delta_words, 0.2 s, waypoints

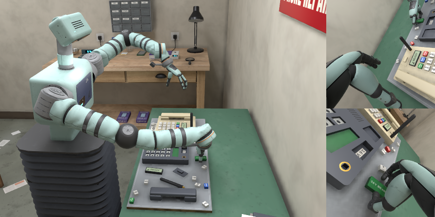R 137 736 1027, 0 100 0, 16 0 99, 19, tips 14 17 91, 14 61 91, 5 36 62. L 48 540 1396, 0 100 0, -86 0 50, 81, tips 13 10 103, 18 -89 104, 3 -90 105. Base. Camera 756, -1 43 90, 100 3 0

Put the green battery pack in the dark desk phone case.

R right 0 close 2t500503500i500497500m499500500 L right 0 B500500500
